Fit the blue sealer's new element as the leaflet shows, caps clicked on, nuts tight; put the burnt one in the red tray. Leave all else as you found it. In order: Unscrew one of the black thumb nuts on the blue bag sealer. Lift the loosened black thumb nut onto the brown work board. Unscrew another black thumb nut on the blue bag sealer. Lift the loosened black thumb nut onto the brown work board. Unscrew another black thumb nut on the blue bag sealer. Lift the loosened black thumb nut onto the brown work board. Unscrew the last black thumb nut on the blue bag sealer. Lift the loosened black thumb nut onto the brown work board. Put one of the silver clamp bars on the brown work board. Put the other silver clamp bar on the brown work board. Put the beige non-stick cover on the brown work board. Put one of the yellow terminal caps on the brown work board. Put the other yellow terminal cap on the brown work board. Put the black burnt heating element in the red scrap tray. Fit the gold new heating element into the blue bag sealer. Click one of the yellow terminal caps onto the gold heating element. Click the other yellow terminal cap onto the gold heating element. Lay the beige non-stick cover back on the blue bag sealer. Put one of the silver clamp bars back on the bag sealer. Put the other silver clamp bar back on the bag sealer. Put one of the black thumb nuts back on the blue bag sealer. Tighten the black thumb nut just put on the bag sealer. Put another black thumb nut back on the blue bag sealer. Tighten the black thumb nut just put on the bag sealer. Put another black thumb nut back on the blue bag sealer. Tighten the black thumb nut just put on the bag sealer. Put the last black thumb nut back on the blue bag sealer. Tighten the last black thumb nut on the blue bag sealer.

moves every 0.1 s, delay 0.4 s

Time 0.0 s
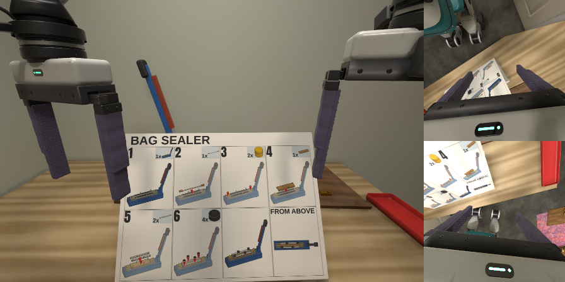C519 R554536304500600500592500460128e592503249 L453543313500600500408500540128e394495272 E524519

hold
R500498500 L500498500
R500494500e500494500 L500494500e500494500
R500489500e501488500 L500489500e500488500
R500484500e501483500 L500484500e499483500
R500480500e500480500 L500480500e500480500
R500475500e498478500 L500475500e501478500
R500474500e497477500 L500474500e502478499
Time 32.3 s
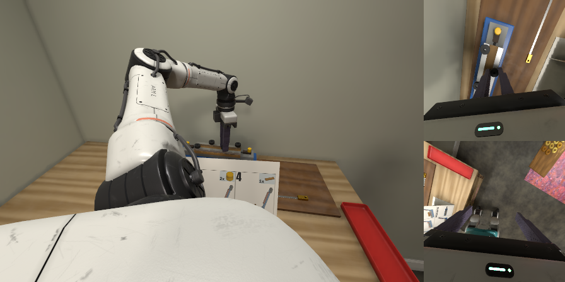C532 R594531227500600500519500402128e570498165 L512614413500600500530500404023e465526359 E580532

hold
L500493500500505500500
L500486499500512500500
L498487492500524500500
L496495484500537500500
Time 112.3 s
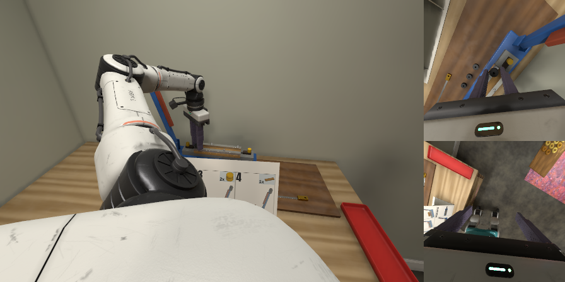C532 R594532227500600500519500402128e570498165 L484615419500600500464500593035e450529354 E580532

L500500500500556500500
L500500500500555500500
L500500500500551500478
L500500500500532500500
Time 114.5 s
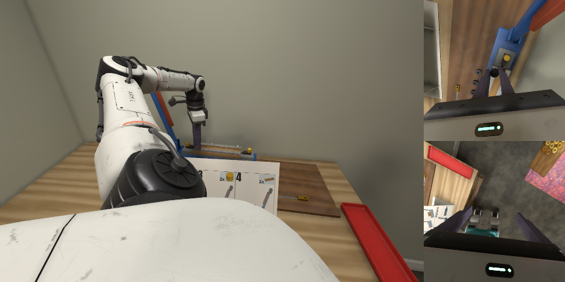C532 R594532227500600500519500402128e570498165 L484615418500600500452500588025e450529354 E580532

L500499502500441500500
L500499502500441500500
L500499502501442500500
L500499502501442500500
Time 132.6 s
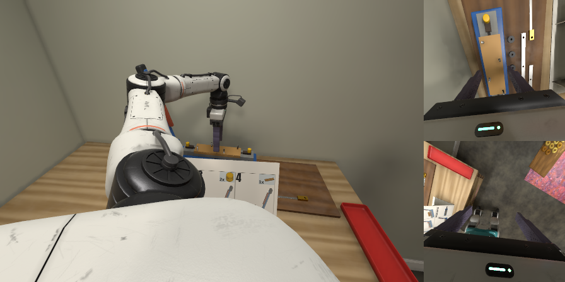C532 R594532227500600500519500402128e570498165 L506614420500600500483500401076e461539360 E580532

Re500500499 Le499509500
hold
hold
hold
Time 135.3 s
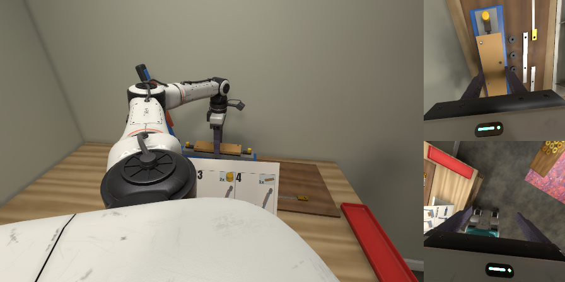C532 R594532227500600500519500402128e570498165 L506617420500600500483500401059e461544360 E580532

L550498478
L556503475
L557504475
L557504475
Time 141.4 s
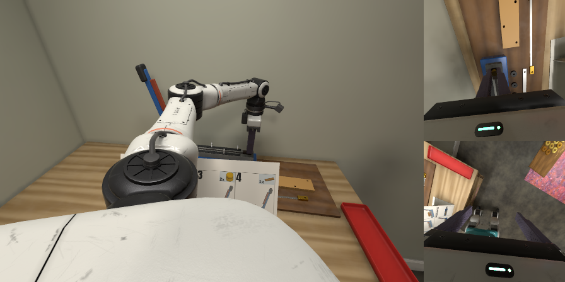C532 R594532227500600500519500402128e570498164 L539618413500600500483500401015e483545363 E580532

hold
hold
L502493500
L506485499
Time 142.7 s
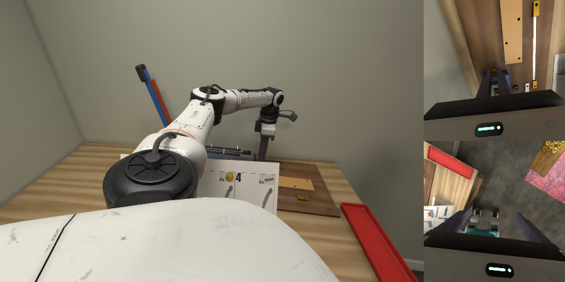C532 R594532227500600500519500402128e570498165 L554628411499600500483499401015e499548362 E580532

hold
hold
hold
L500500500
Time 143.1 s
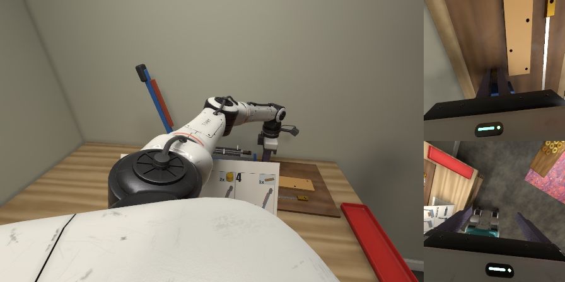C532 R594532227500600500519500402128e570498165 L557640411500600500483500401015e504554360 E580532

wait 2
L500488500
L499474500
L492459501
L484451502
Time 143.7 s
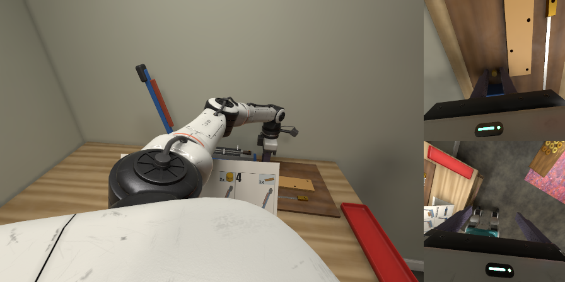C532 R594532227500600500519500402128e570498165 L557641411500600500483500401032e504554360 E580532

L470453505
L457462508
L447475510
L441486510
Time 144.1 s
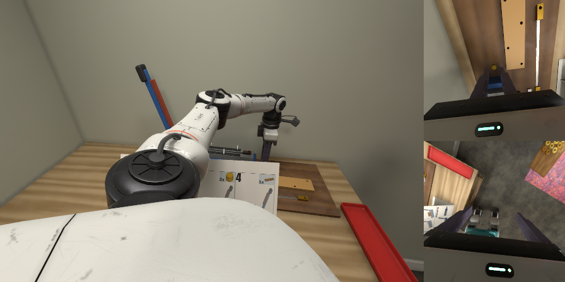C532 R594532227500600500519500402128e570498165 L555627411500600500483500401032e499550362 E580532

L439492510
L439494510
Re500500500 L440494511e464502492
L439494511
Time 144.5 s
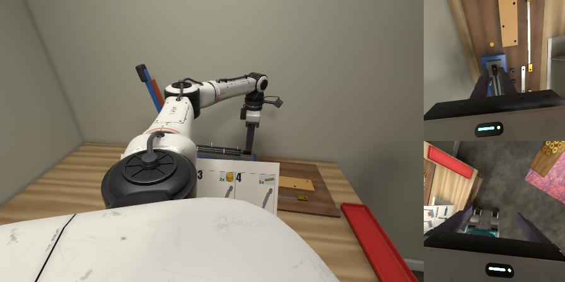C532 R594532227500600500519500402128e570498165 L535612415501600500483501401032e482545364 E580532

L439495511
L439495511
L442495510
L447496509
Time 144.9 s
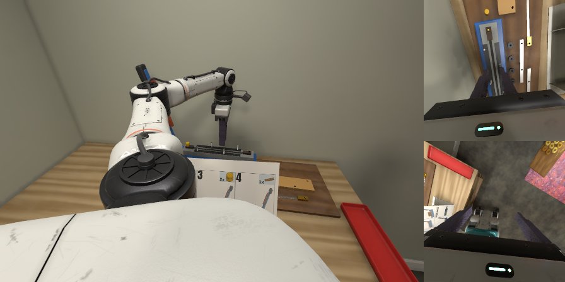C532 R594532227500600500519500402128e570498165 L508609419501600500483500401032e463544360 E580532

L462503507
L479509504
L491508502
hold
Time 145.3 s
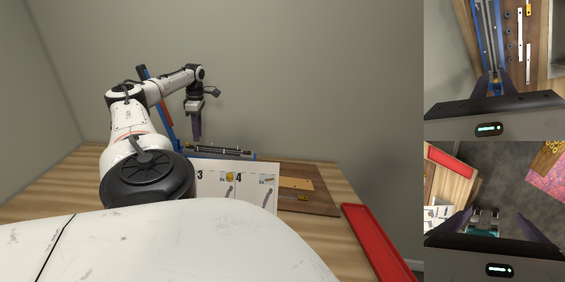C532 R594532227500600500519500402128e570498165 L481607423501600500483500401032e451544356 E580532

hold
hold
hold
L501509501
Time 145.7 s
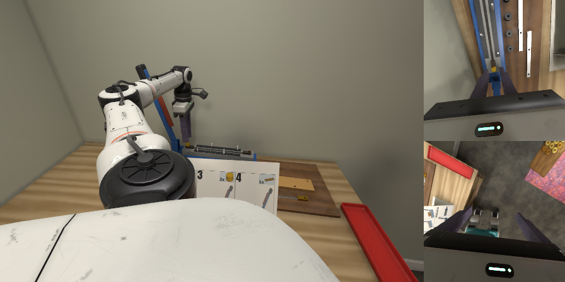C532 R594532227500600500519500402128e570498165 L473610425501600500483500401032e447544354 E580532

L501517501
L500519501
L500516500
L500509500
hold
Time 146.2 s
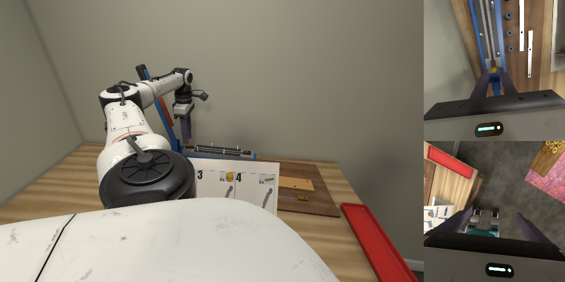C532 R594532227500600500519500402128e570498165 L473614425500600500483500401032e448545354 E580532

hold
L500500500500500500468
hold
hold
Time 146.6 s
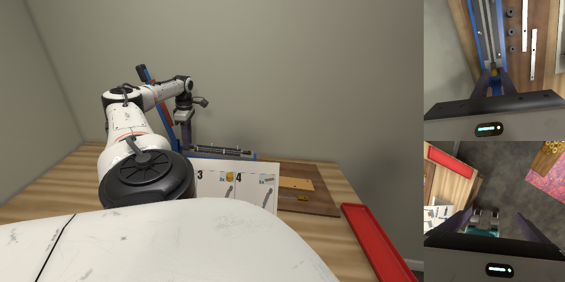C532 R594532227500600500519500402128e570498165 L473618425500600500483500401032e448545355 E580532

hold
hold
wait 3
L500499500
L500496500
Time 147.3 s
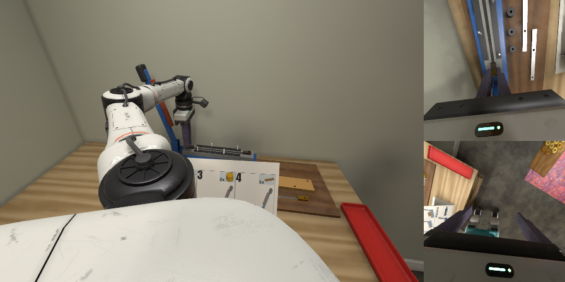C532 R594532227500600500519500402128e570498165 L473618425500600500483500401015e448545355 E580532

L500494500
L500495499e499503499
hold
L500500500
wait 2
L502492499500503500500
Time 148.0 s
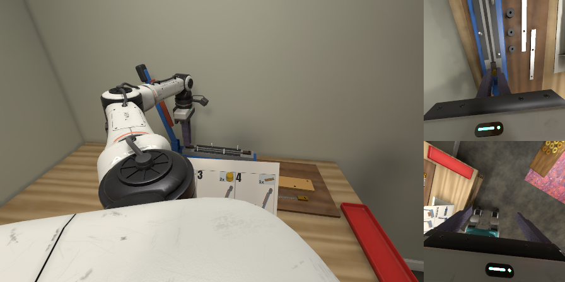C532 R594532227500600500519500402128e570498165 L473616425500600500483500401015e448546355 E580532

L505482498500507500500
L518484491500512501500
L535495481500518501500
L547504475500522500500
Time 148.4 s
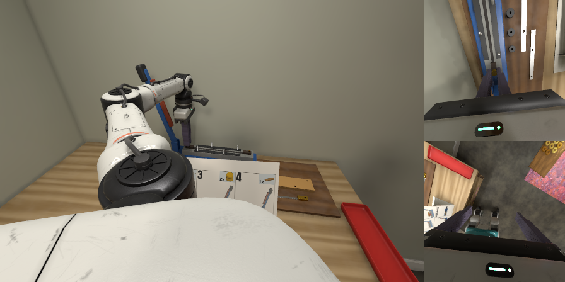C532 R594532227500600500519500402128e570498165 L473616425500600500483500402015e448546354 E580532

L551509474499523499500
L552511473499523499500
L553511473499524500500
L553511473499524500500
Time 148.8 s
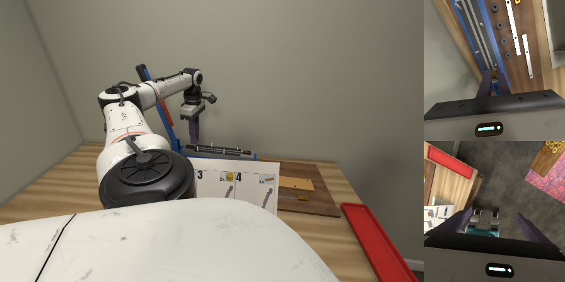C532 R594532227500600500519500402128e570498165 L484611420499600501461500408015e447545354 E580532

L552511473500523499500
L551514473500523499500
L550517474499524499500
L542525478499523499500
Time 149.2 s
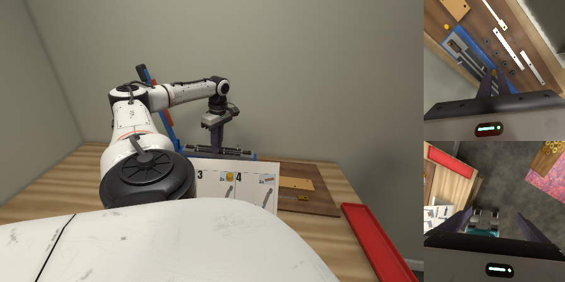C532 R594532227500600500519500402128e570498165 L507616408499600500431499428015e452544356 E580532

L531535484500521500500
L519537490500517499500
L509533496500514499500
L503524499500509499500
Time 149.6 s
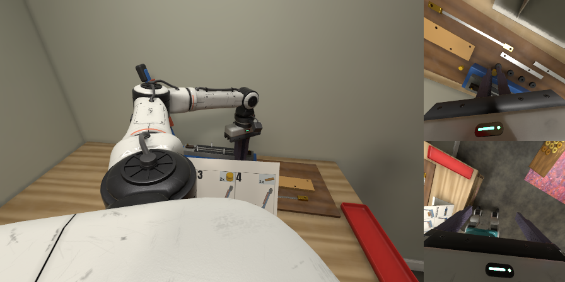C532 R594532227500600500519500402128e570498165 L531625395499600500408499461015e466544361 E580532

L501515500501503499517
L500507500501500500500
L500502500500500500500
hold
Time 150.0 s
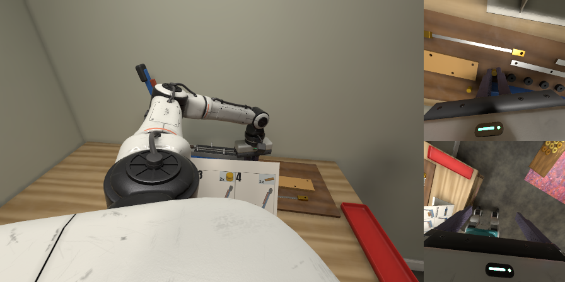C532 R594532227500600500519500402128e570498165 L537638393500600499402499481015e473545363 E580532

hold
hold
hold
hold
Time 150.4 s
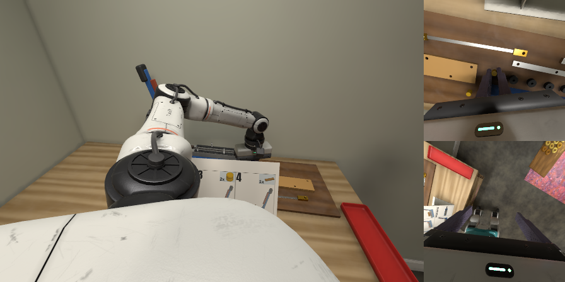C532 R594532227500600500519500402128e570498165 L537641393500600500402500483027e474546363 E580532

L500490501500498500500
L498478501500495500500
L485471502500489500497
L469470504500481500500e467498493
Re500502501 L456475507500477500500e459501489
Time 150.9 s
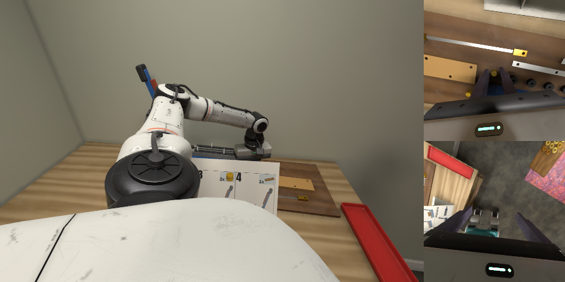C532 R594532227500600500519500402128e570498165 L537639393500600500402500482032e473546363 E580532

L448481509500475500500e458501484
L445484511499475500500e461499484
L446484515499475501500e466498484
L450483522500475501500e476500487
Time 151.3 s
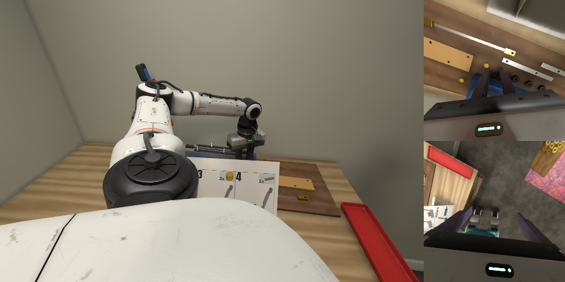C532 R594531227500600500519500402128e570498165 L528627394500600500408500462029e464544361 E580532

L452483528500475501500
L456483534500475500500
L460483538500475500500
L464484539500476501500
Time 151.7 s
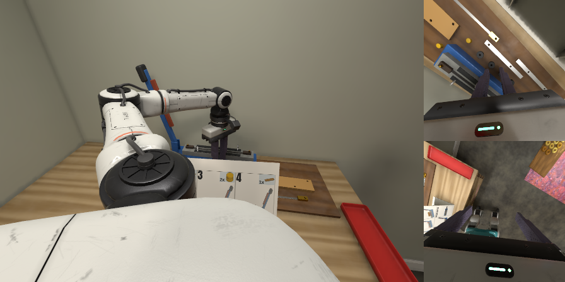C532 R594532227500600500519500402128e570498165 L501619401500600500433500426029e444545352 E580532

L468488536500479501500
L478498526501484501500
L488506515501489501500
L495506507501495501500
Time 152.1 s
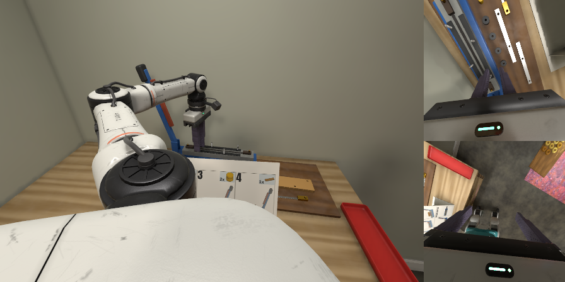C532 R594532227500600500519500402128e570498165 L485613415501600499461500408029e443544352 E580532

hold
hold
hold
hold
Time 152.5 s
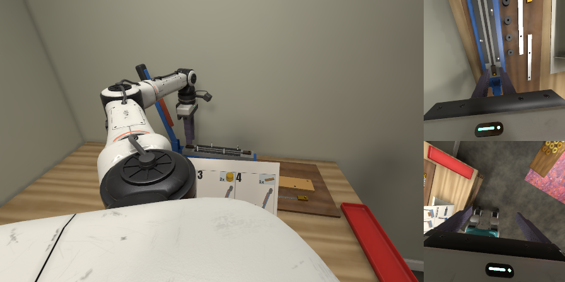C532 R594532227500600500519500402128e570498165 L476612425501600499483499401029e449544355 E580532

L500509500
L500517501
L501519501
L501516500
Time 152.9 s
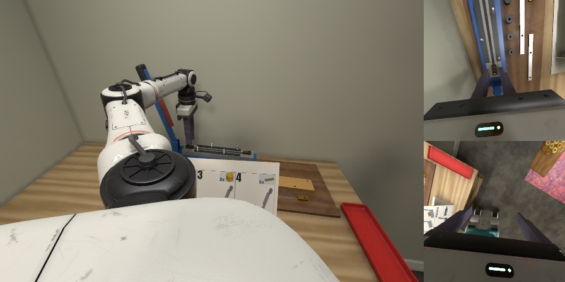C532 R594532227500600500519500402128e570498165 L476612425500600500483500402029e449544355 E580532

L500509500
L500503500
hold
L500500500500500500471
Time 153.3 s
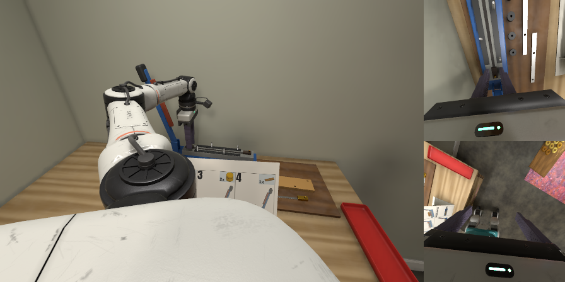C532 R594532227500600500519500402128e570498165 L476619425500600500483500402029e449544355 E580532

hold
hold
hold
hold
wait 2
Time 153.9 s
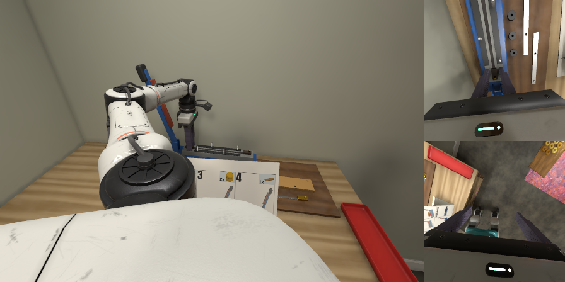C532 R594532227500600500519500402128e570498165 L476621425500600500482500402029e449545355 E580532

hold
L500490500
L501481500
L505475497500500500500
L512474492e497498499
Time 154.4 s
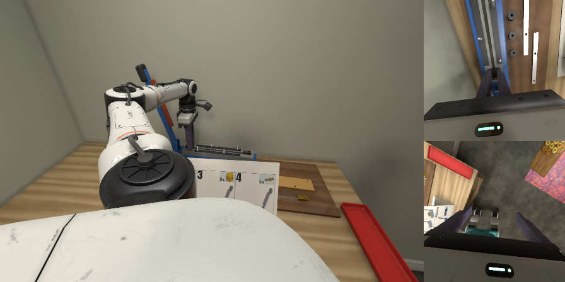C532 R594532227500600500519500402128e570498165 L476621425500600500483500402016e449545355 E580532

L528484482e496501498
L544496473e498502500
L551502469
L553504468
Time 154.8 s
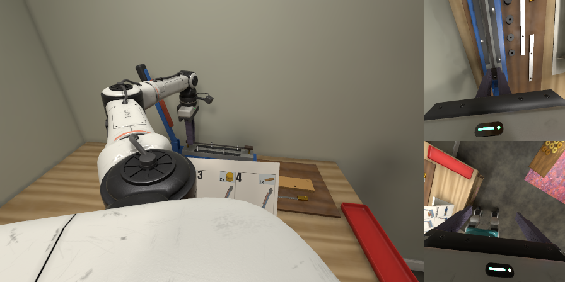C532 R594532227500600500519500402128e570498165 L478612424499600500482500402016e449543355 E580532

L552506467
L552506467
L553505468
L553504468
